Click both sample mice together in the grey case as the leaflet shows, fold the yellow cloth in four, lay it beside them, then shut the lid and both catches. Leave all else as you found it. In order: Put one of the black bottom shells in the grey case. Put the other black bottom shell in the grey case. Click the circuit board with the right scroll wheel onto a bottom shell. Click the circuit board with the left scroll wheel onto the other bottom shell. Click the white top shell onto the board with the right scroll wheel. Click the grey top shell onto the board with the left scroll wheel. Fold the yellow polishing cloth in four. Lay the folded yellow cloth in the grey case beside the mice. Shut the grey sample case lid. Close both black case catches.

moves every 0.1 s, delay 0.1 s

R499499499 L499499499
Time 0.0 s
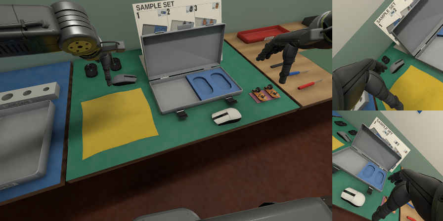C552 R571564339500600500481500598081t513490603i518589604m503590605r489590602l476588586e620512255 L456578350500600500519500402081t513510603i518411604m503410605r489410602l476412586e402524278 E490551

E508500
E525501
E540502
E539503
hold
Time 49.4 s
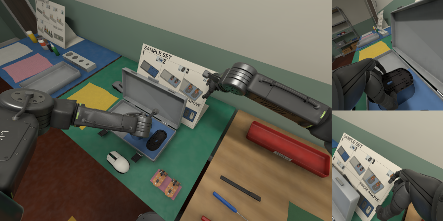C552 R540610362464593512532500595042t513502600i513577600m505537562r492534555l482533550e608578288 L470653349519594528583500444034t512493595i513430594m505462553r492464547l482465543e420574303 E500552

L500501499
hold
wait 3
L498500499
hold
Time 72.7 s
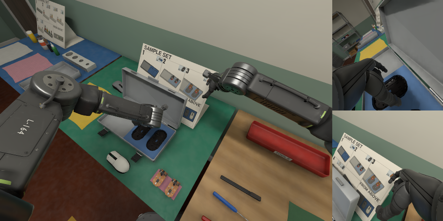C552 R540610362464593512532500595042t513502600i513577600m505537562r492534555l482533550e609578289 L475656353509599515583500445048t512502605i513419605m505463563r492466556l482467550e436567310 E500552

L500492497499508500500t501493500i500508500
L501487495499514501500t500490500i500511500
L502485493498518501500t500499500i500501500
L504483491498521502500t500495500i500505500m500500499r500500499l500500499
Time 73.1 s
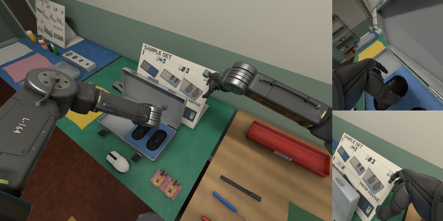C552 R540610362464593512532500595042t513502600i513577600m505537562r492534555l482533550e609578288 L475654352510599513579500438039t513496605i513426606m505463563r492466556l482467550e435564310 E500552

L505483489498522502500t500499500i500503500m499500500r500501500l500501500e491481500
L507483488499523502500t500499500i500503500m499500500e492479500
L507484487499523502500t500499500i500501500m500500501e491481499
L507486485498523502500m501500500e483490496
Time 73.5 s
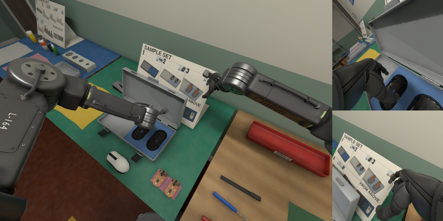C552 R540610362464593512532500595042t513502600i513577600m505537562r492534555l482533550e609578288 L477649349510599509560501420034t513494605i513430606m505463562r492466556l482468550e431558309 E500552

L507486485498523502500l500499500e482494495
L507486485499523502500t500498500e483495495
L508486485499523502500t500502500i500501500e482497494
L509487484499523502500t500497500i500506500m500500499r500499499l500500499e481501493
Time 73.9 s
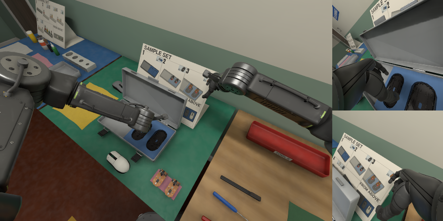C552 R540610362464593512532500595042t513502600i513577600m505537562r492534555l482533550e609578289 L480644344509599504536500407034t513493605i513430606m506463562r492467556l482467550e425554308 E500552

L508488484499522502500t500501500i500501500m499500500r500499500l500501500e482503493
L508488484500523502500i500501500l500501500e485498494
L508488483500523502500t500499500i500497500e489495495
L509488483500523502500e487498494
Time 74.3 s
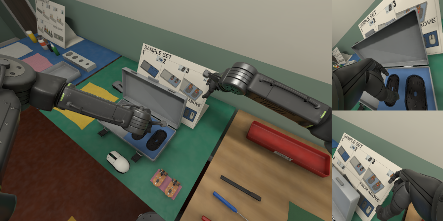C552 R540609362464593512532500595042t513502600i513577600m505537562r492534555l482533550e609578289 L483639339507600501509500400032t513493605i513432606m505463562r492466555l482468550e419554306 E500552

L509488483500523502500l500499500e488497495
L509489483500523502500e489495495
L509489483500523502500e493488497
L509489483500523502500
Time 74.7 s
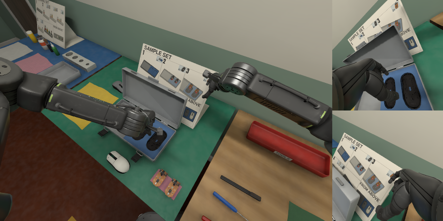C552 R540610362464593512532500595042t513502600i513577600m505537562r492534555l482533550e609578289 L487636334504600499481500402032t513492605i513430606m505463562r492466556l482467550e415553304 E500552

L509489482501523502500
L509489482501523502500e495492497
L509489482501523502500e495494497
L509490483501523502500e497491498
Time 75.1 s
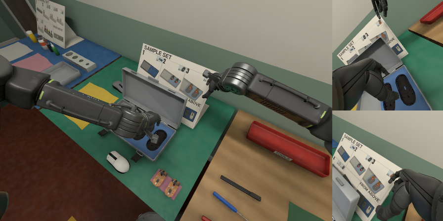C552 R540610362464593512532500595042t513502600i513577600m505537562r492534555l482533550e609578289 L490632328501600500455500411032t513491605i513430606m505463562r492466556l482467550e414548303 E500552

L509490483501523502500
L509490482501523502500
L509489482502523501500
L509490481502523501500
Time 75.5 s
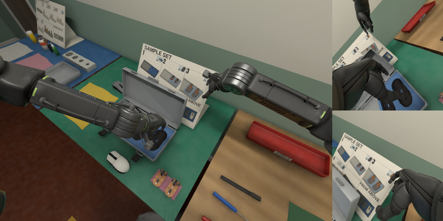C552 R540610362464593512532500595042t513502600i513577600m505537562r492534555l482533550e609578289 L493629322498600501432500427032t513491605i513430606m505463562r492466556l482467550e414545302 E500552

L509491481502523501500
L509491482502523501500
L510491481502523501500
L510492481502523501500
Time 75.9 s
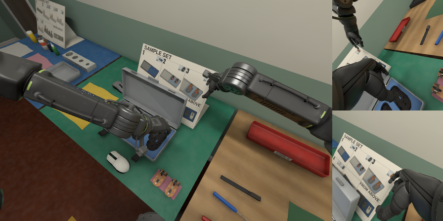C552 R540610362464593512532500595042t513502600i513577600m505537562r492534555l482533550e609578289 L497625316497600505414500448032t513491605i513430606m505463562r492466556l482467550e416539302 E500552

L509493481502522501500e519477502
L509494481502523501500e521477502
L509495480502523501500e522478502
L510496480502523500500
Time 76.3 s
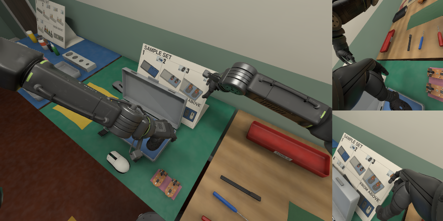C552 R540610362464593512532500595042t513502600i513577600m505537562r492534555l482533550e609578289 L500623310498600508404500474032t513491605i513430606m505463562r492466556l482467550e421532303 E500552

L510497480502523500500
L509499480502523500500
L509501480502523500500
L509503480502523500500
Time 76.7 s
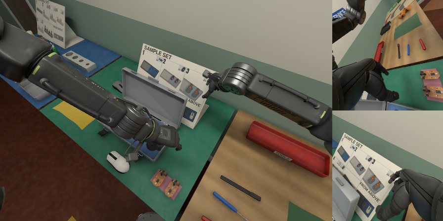C552 R540610362464593512532500595042t513502600i513577600m505537562r492534555l482533550e609578289 L504622304500599511400500501032t513491605i513430606m505463562r492466556l482467550e428526304 E500552

L509505480502523499500
L508507481502523499500
L508509483502523499500
L507512485502523499500
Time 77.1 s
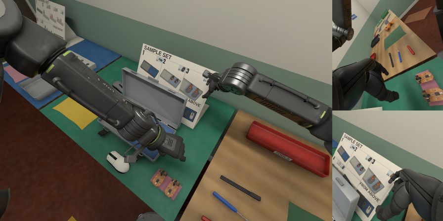C552 R540610362464593512532500595042t513502600i513577600m505537562r492534555l482533550e608578289 L508624298504599513404500529032t513491605i513430606m505463562r492466556l482467550e436524305 E500552

L506516485502522499500
L507528484502518499500
L507539483501513499500
L506547485
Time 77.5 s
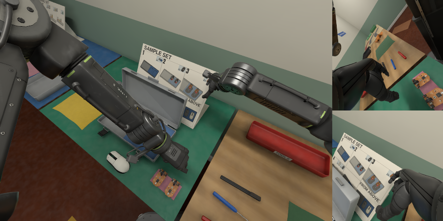C552 R540610362464593512532500595042t513502600i513577600m505537562r492534555l482533550e608578289 L511629293508599514415500553032t513491605i513430606m505463562r492466556l482467550e444527308 E500552

L504548489
L502540493
L500530496
L499517498
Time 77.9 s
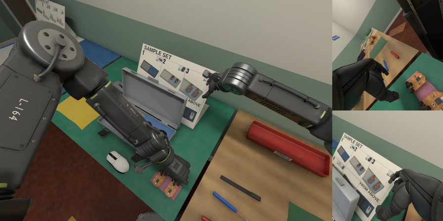C552 R540610362464593512532500595042t513502600i513577600m505537562r492534555l482533550e608578289 L513646289510599513418500558032t513491605i513430606m505463562r492466556l482467550e447544312 E500552

hold
hold
hold
hold
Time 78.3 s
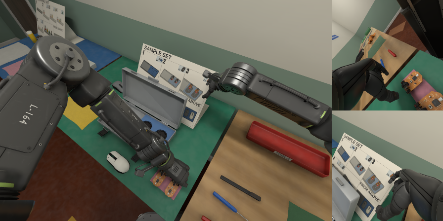C552 R540610362464593512532500595042t513502600i513577600m505537562r492534555l482533550e608578289 L513650289510599514418500558032t513491605i513430606m505463562r492466556l482467550e447549312 E500552

L499507500
L498516500
L497526501
L497532501500499500500
L497531500
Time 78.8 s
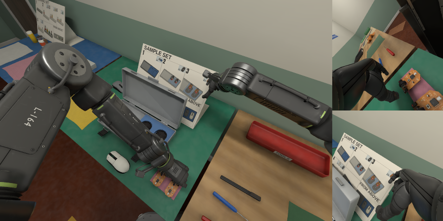C552 R540610362464593512532500595042t513502600i513577600m505537562r492534555l482533550e608578289 L513655289510599514418500558032t513491605i513430606m505463562r492466556l482467550e447553312 E500552

L498527500
L499519499
L499513499
hold
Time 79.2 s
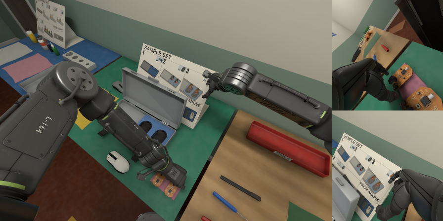C552 R540610362464593512532500595042t513502600i513577600m505537562r492534555l482533550e608578289 L512665289510599514418500557032t513491605i513430606m505463562r492466556l482467550e447562312 E500552

hold
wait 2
Lt500498500i500504500
hold
Li500504500
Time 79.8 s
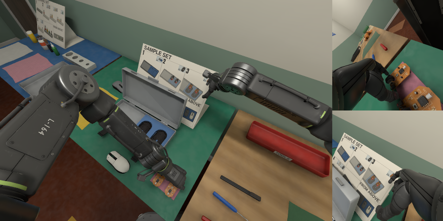C552 R540610362464593512532500595042t513502600i513577600m505537562r492534555l482533550e608578289 L512666289510599514418500557031t513491605i513431606m505463562r492466556l482467550e447564311 E500552

Lt500497500i500505500
Li500505500
Lt500497499i500506499
Lt500496499i500506499
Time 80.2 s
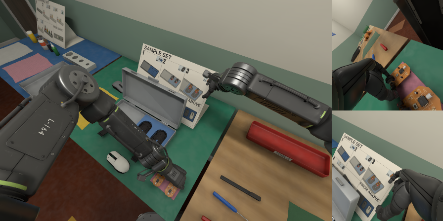C552 R540610362464593512532500595042t513502600i513577600m505537562r492534555l482533550e608578289 L512666289510599514418500557026t513488605i513437606m505463562r492466556l482467550e447564311 E500552

Lt500495500i500506500
hold
Lt500497500i500501500
Lt500493498i500506498m501500498r500500498l501500498
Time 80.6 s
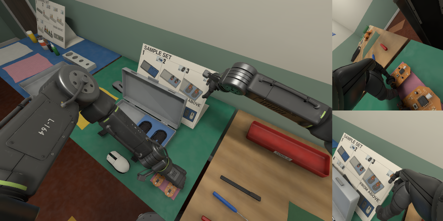C552 R540610362464593512532500595042t513502600i513577600m505537562r492534555l482533550e608578289 L512666289510599514418500557021t513486605i513441606m505463562r492466556l482467550e447564311 E500552

Lt500491498i501508498m501500497
Lt500489498i501510498r500500497
Lm500500497l501500498
L499499499t501490499m500500497r500500498
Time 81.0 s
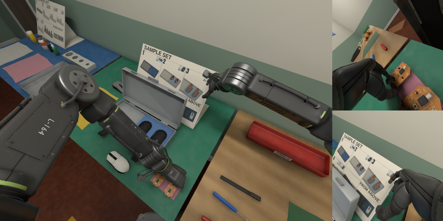C552 R540610362464593512532500595042t513502600i513577600m505537562r492534555l482533550e608578289 L512666289510599514418500557019t513484604i513441605m506463559r492466553l482467548e447564311 E500552

L499497499r500500498l500500498
L499493499
L500488499m500500497r500500498l500500498
L500482499
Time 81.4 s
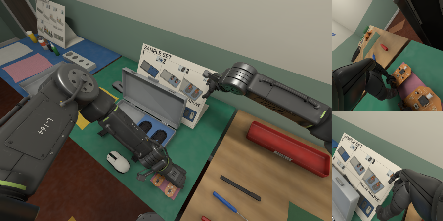C552 R540610362464593512532500595042t513502600i513577600m505537562r492534555l482533550e608578289 L512665289510599514418500557019t513484605i513441605m506463557r492466551l482467546e447563312 E500552

L499477499r500500498l500500498
L499475499m500499498r500500498
L499476499
L499482499
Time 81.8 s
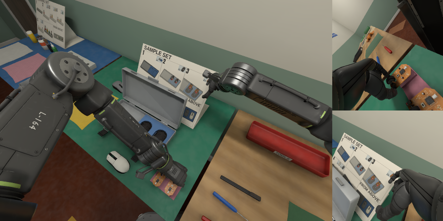C552 R540610362464593512532500595042t513502600i513577600m505537562r492534555l482533550e608578289 L512657289510599514418500557020t513484605i513441605m506463554r492466549l482467544e446557312 E500552

Lr500499499l500499499
L499496499
hold
hold
Lr499499499l500499499
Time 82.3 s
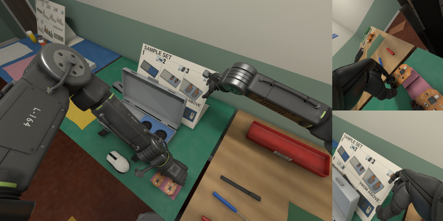C552 R540610362464593512532500595042t513502600i513577600m505537562r492534555l482533550e608578289 L512654289510599514418500557020t513484605i513441605m506462553r492465548l482466543e446552312 E500552

L502495497
L507486493
L516477495
L525472504
L528481519499499500500
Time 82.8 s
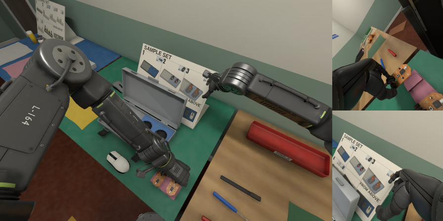C552 R540610362464593512532500595042t513502600i513577600m505537562r492534555l482533550e609578289 L515650288510599514418500557020t513484605i513441605m506462553r491464547l482465542e448549312 E500552

L523499537
L514514552499499500500e519508499
L504521559499500500500e508520501
L494519561e496523502
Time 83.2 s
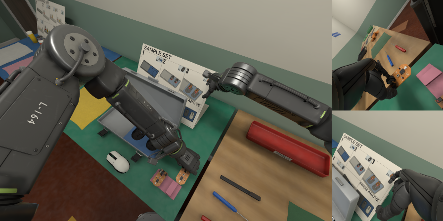C552 R540610362464593512532500595042t513502600i513577600m505537562r492534555l482533550e608578289 L522648299509599513417501556020t513484605i513441605m506462553r491464547l482465542e457544312 E500552

L484513562500500501500e487524503
L476503560500499501500e479520503
Re499501501 L469494557e471516502
L464488554500499501500e468514500
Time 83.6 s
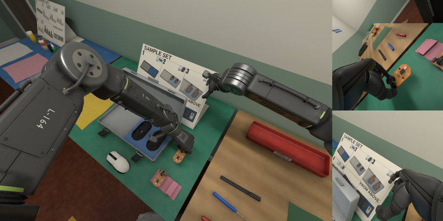C552 R540610362464593512532500595042t513502600i513577600m505537562r492534555l482533550e608578288 L519653320509599511417501556020t513484605i513441605m506462553r491464547l482465542e454552312 E500552

L460484551e465514499
L458488545e468517498
L459496537e472521496
L466506525e480526496
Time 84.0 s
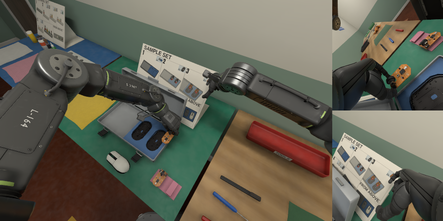C552 R540610362464593512532500595042t513502600i513577600m505537562r492534555l482533550e609578288 L506648338508599511417501556020t513484605i513441605m506462553r491464547l482465542e443556312 E500552

L478514511e486527495
L489515501e493521496
L496510497e498513498
hold
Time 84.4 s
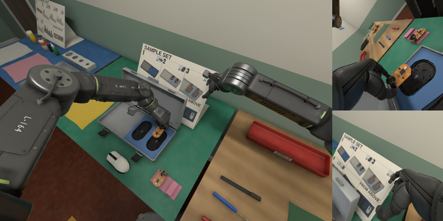C552 R540610362464593512532500595042t513502600i513577600m505537562r492534555l482533550e609578288 L496652344508599511417501556020t513484605i513441605m506462553r491464547l482465542e437564310 E500552

hold
hold
L499506499500500501500
L500513498
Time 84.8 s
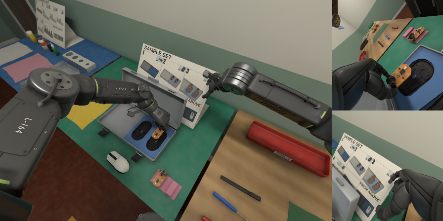C552 R540610362464593512532500595042t513502600i513577600m505537562r492534555l482533550e609578288 L496653344508599511417500556020t513484605i513441605m506462553r491464547l482465542e436565310 E500552

L500521498499501502500e509524496
L501525498e510529494
L500524498500500502500e509529494
L500520498e507523494
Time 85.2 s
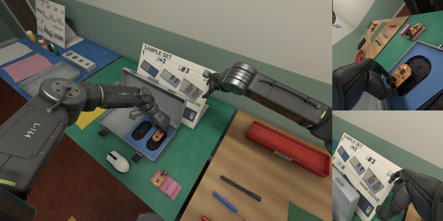C552 R540610362464593512532500595042t513502600i513577600m505537562r492534555l482533550e609578288 L496660344506599510417499556020t513484605i513441605m506462553r491464547l482465542e439571309 E500552

L499514498e506516496
L499509498
hold
hold
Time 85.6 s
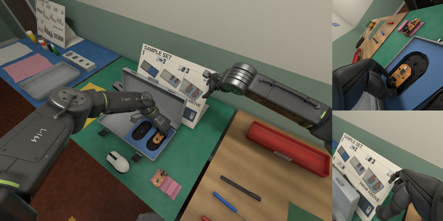C552 R540610362464593512532500595042t513502600i513577600m505537562r492534555l482533550e609578289 L496665344505599510417499556020t513484605i513441605m506462553r491464547l482465542e440577308 E500552

hold
hold
hold
L500499499
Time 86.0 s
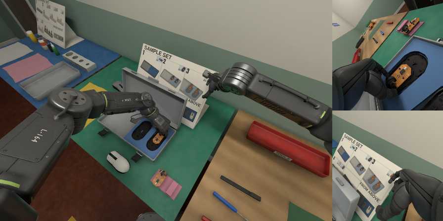C552 R540610362464593512532500595042t513502600i513577600m505537562r492534555l482533550e609578289 L496666344505599510417499556020t513485605i513442605m506462553r491464547l482465542e441578307 E500552

hold
hold
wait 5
Lt501490498
Lt500495499i500504499
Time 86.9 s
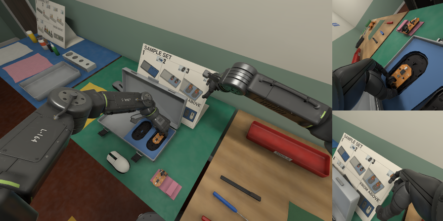C552 R540610362464593512532500595042t513502600i513577600m505537562r492534555l482533550e609578288 L496666344505599510417498556020t513485605i513442605m506462553r491464547l482465542e441577307 E500552

Lt500501500i500499500
hold
Lt500502500i500498500
Lt500502500i500497500
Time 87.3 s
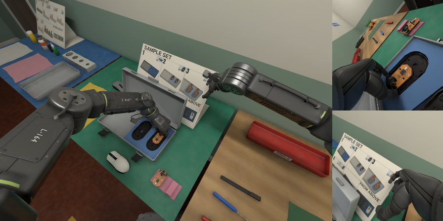C552 R540610362464593512532500595042t513502600i513577600m505537562r492534555l482533550e609578289 L496665344505599510417498556022t513486605i513441605m506462553r491464547l482465542e441577308 E500552

Lt500504500i500497500
Lt500505500i500496500
hold
Lt499506500i500495500
Lt499507500
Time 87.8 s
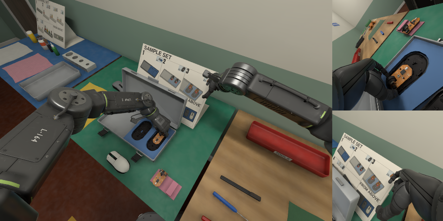C552 R540610362464593512532500595042t513502600i513577600m505537562r492534555l482533550e609578289 L496665344505599510417498556023t513486605i513439605m506462553r491464547l482465542e440577307 E500552

Lt499508500i500495501
Li500494501
L500499499t499509500
L500497499t499510500
L500493499i500493501
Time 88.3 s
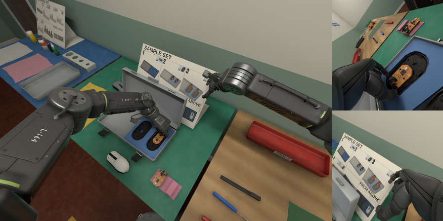C552 R540610362464593512532500595042t513502600i513577600m505537562r492534555l482533550e609578289 L496665344505599510417498556024t513487604i514439605m506462553r491464547l482465542e440577308 E500552

L499489499t498510500
L499489499t499507500i499494500
L499492499t500495500i499499499m500501502r500500501l500500501
Lt500492500i499502499m500500505r500503503l501502504
